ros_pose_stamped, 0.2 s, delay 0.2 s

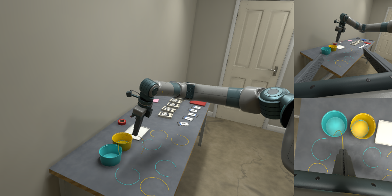R 589 -513 175, 17 -14 -97, -65 -76 0, 0. L 619 54 277, -16 -98 -7, -95 14 27, 128. Camera 804 286 685, -29 -89 -36, -96 29 6
right_pose: {position: {x: 0.5890, y: -0.5135, z: 0.1751}, orientation: {x: 0.932, y: -0.344, z: 0.106, w: 0.038}}
right_gripper: {position: 0.0005}
left_pose: {position: {x: 0.6193, y: 0.0539, z: 0.2772}, orientation: {x: 0.545, y: -0.488, z: 0.366, w: 0.575}}
left_gripper: {position: 0.1280}

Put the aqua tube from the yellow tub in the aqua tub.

right_pose: {position: {x: 0.5608, y: -0.5006, z: 0.1714}, orientation: {x: 0.958, y: -0.260, z: 0.114, w: 0.032}}
right_gripper: {position: 0.0008}
left_pose: {position: {x: 0.6193, y: 0.0536, z: 0.2772}, orientation: {x: 0.545, y: -0.488, z: 0.367, w: 0.575}}
